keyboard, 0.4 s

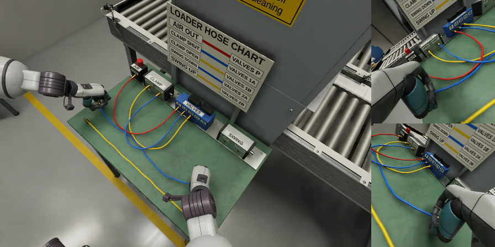R 91 861 224, 0 100 0, 30 0 95, 0, tips 25 47 134, 28 64 135, 9 56 77. L -350 860 585, 0 100 0, -75 0 -67, 0, tips 24 -49 133, 28 -63 135, 8 -55 79. Base. Camera 1746, 5 86 51, 100 -6 0

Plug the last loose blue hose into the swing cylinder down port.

R> a41 r12 s63 i2 q4 thumb 1 4 -2 index 1 -2 -2 middle 0 0 1 L> a38 r23 s67 i1 e5 l2 thumb 1 -4 -3 index 1 4 -3 middle 0 -1 -1
